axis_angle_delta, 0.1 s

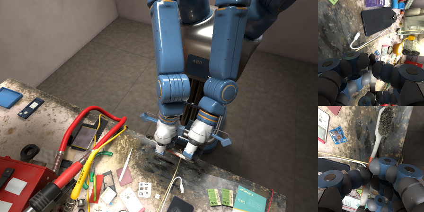R 649 -1 115, 28 5 -96, -96 1 -28, 0, tips 0 -12 107, 15 7 110, -15 10 112. L 652 83 122, 73 -7 -68, 67 -15 73, 1, tips 0 13 108, 15 -11 109, -15 -11 111. Camera 865 88 655, -52 -26 -81, -43 90 -2

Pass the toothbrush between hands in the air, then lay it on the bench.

right position: 0.0 0.0 0.0; gripper: 0.2; thumb: 0.0 -0.2 0.0; index: 0.0 0.2 0.0; middle: 0.0 0.3 -0.3
left position: 0.0 0.0 0.0; rotation: -0.34 -0.45 0.83 0.1; gripper: 0.0; thumb: 0.0 -0.2 -0.2; index: 0.0 0.2 -0.1; middle: 0.0 0.3 -0.1
